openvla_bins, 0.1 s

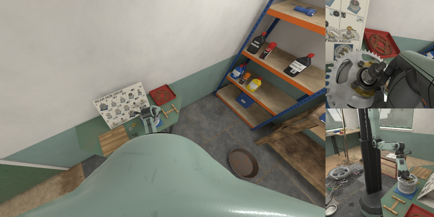R -77 69 959, -2 60 80, 33 -75 57, 5, tips 22 39 128, 24 74 130, 8 52 89, -13 48 79. Base. Head -3 58. Camera 992, 0 -53 -85

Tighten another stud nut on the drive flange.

128 128 128 128 128 129 1 128 128 128 128 128 128 128 128 128 128 128 128 128 128 128 128 128
